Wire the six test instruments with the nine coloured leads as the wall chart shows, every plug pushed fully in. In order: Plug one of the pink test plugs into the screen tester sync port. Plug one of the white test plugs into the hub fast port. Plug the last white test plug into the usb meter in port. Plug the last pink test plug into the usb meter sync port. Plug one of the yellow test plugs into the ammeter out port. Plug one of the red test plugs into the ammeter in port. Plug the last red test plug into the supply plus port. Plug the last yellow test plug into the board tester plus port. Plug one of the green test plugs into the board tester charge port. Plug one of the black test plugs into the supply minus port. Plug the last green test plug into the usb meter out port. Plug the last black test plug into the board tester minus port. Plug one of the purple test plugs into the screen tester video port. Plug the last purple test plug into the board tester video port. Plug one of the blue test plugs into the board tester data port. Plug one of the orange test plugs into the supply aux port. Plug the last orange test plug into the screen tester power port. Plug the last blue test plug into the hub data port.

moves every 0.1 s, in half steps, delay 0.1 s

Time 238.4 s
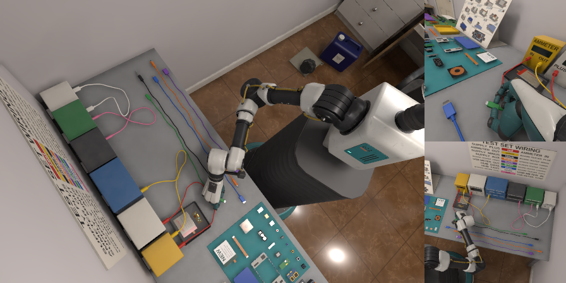C569 R566785274538591483459500409001t518534605i520558607m506544571r490540563l479539556e593735376

Rt502517491m500500497r500500497l500500498
Rm500500497r500500497l500500498
hold
R505500504501510498500m500500497r500501497l500501498
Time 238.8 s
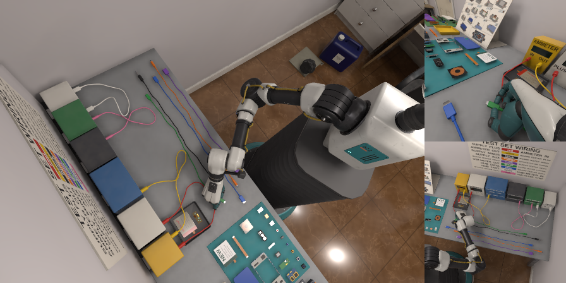C569 R566784274538591482459500409001t518534606i519558607m506544567r490540559l479539553e593735376

R513494511503524499500
R520484519503536499500
R525472521500540500500i504483489m500501498r499501499l500501499
R514450520499540502500
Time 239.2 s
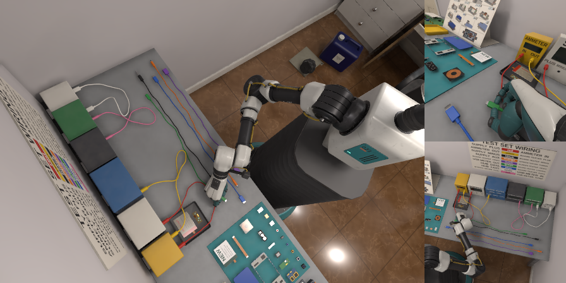C569 R568783276536591477444501417001t518535606i518558608m506544564r490541557l479540552e597735380

R496422518500538500500
R473414514500538500500r500502499l500501500
R454432508500538500500
R441456507500540500500
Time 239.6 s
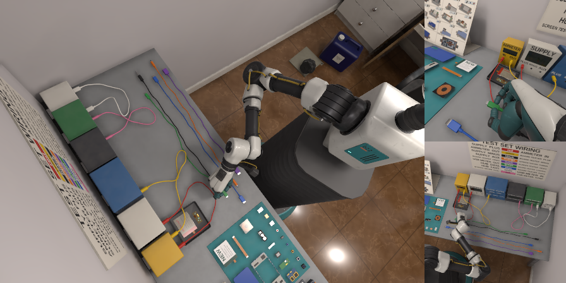C569 R565769280528591468424500435002t518534606i518558608m506545563r490543556l478542551e593725389

R432470507500540500500
R433478509500540500500
R434482512500542500500t501513493i503487492
R438486517500542500500t500508495i502491494m500501499l500500499
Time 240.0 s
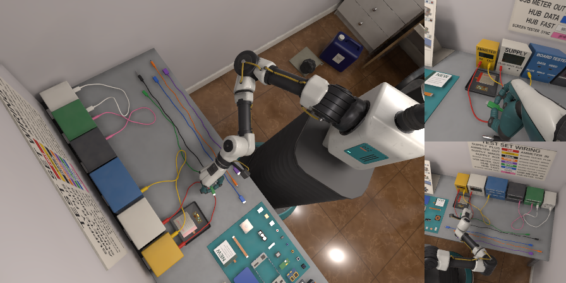C569 R551763282518591462409500458002t518534606i518558608m506545563r490543556l478542551e580711390

R441488520500542500500t500507496i501492495
R445488522500540500500i502492495e463450489
R448490524500540500500e472460489
R449492526502542501500e482476491
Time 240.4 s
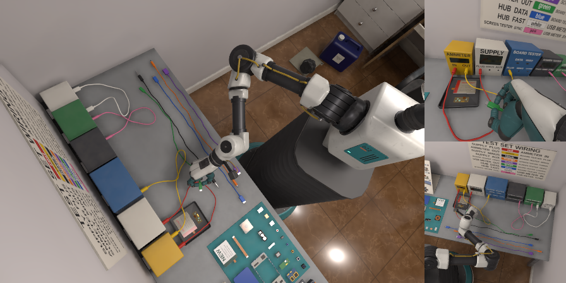C569 R539761286507591458401501485002t517534606i518558608m506546562r490543556l478542550e573701389

R448494528502542501500e496504494
R447496532502540501500e506522496
R447498534500540500500e514534498
R448498537499540502500e515538496
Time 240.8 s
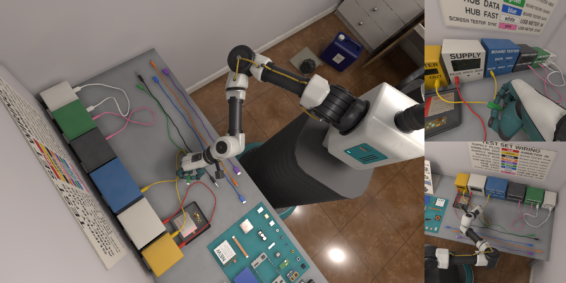C569 R528761292495591458401501513002t517534606i519558608m506546562r490543556l478542550e571700387

R445502540499542502500e515542492
R444504542502542501500
R441508542502540501500
R437510542502540501500
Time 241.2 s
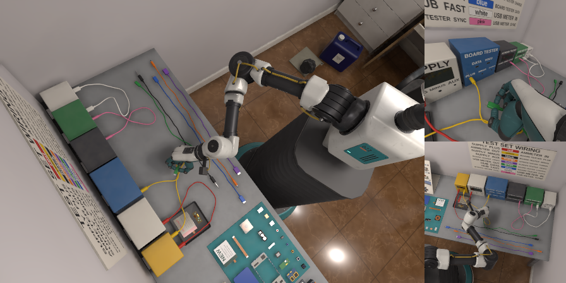C569 R516762301484591461408501540002t517534606i519558608m506546562r490543556l478542550e574707386

R430514543500540500500m500499501l501500501
R421520543500540500500t501509496i501491495
R414528544501538503500t501511494i501489493
R422532537501532503500t501512493i502487492
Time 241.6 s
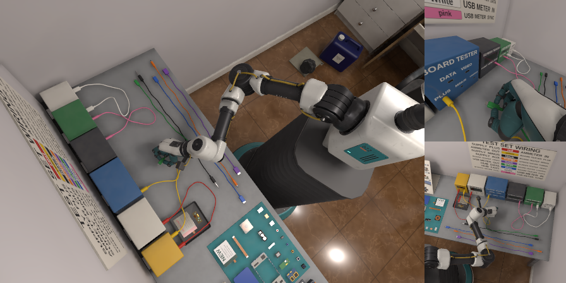C569 R501765310474591467423501563002t517534606i518558608m506545563r490543556l478542551e576717380

R437528529502526501500t502514492i503486491
R458516517502516501500t502516491i503484489
R480504508t502516491i502484489
R496498503499502502500t502515492i502485490
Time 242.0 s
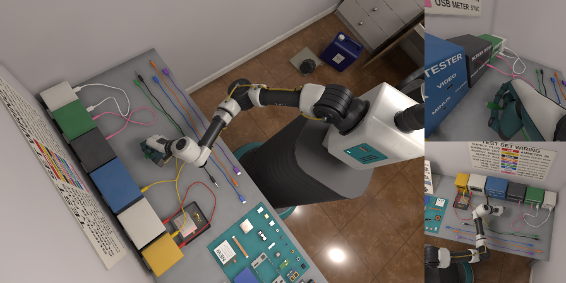C569 R489771315470591472433500574001t517535605i520558608m506545563r490543556l478542551e578727369

Rt502510495i501489493m500501499l500500499
Rt501507497i501492495r500500499
Ri502492495
hold
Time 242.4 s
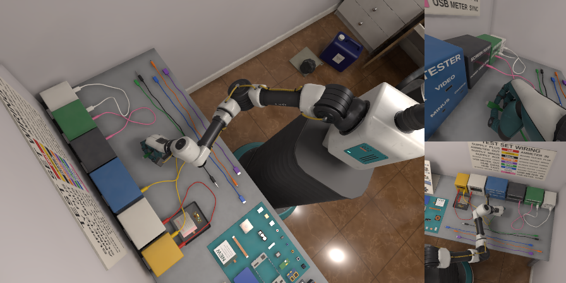C569 R489771316469591472434501575002t518534606i518558608m506546562r490543555l478542550e578727369

Rl500500501
hold
R499496497
R482502487502504501500
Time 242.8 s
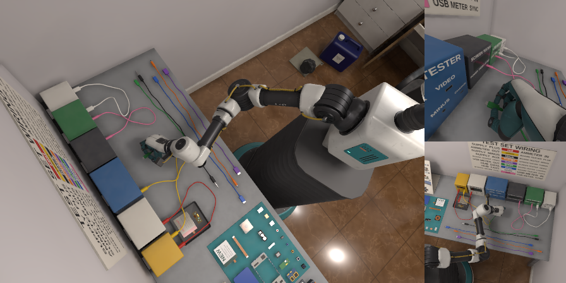C569 R489771315469591472433500575002t518534606i519558608m506546562r490543555l478542551e578727369

R464506473501508503500
R457510465501510503500t501508496m500499501r500500501l501500500
R457510465501510503500t501510495i501490494
R463508471t501512494i502488493
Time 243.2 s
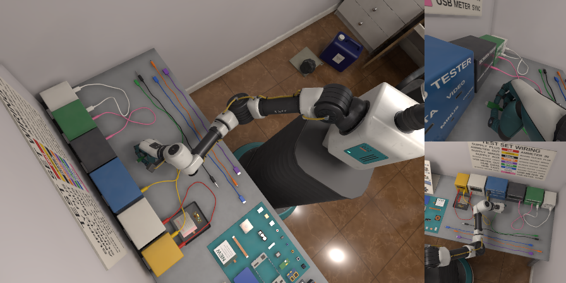C569 R481773311467591474437499578002t518534606i519558608m506545562r490543556l478542551e578732356

R468506475t502513493i503487492
R476502481t502515492i502485490
R483498485500500500500t502511495i501489493m500501499r500500499
R489496490t501507496i502492495
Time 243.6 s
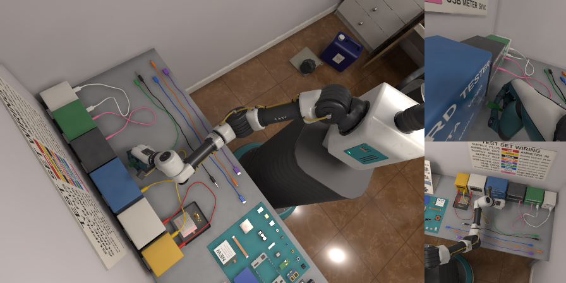C569 R475775306466591475439499579002t518534606i519558608m506545563r490543556l478542551e576733343

R493494492
R496494494
R499494493
R499496493499502502500t502509496i501491494m500499501
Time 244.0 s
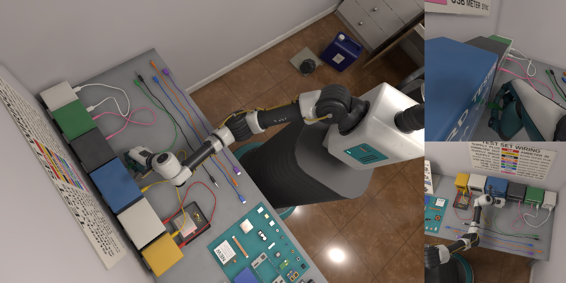C569 R473775305467591475439499579002t517534606i519558608m506546562r490543555l478542551e575732339

R495496491t502510495i501489493
Rt503512494i502487492
Rt503514493i503485491
Rt504516491i504484489
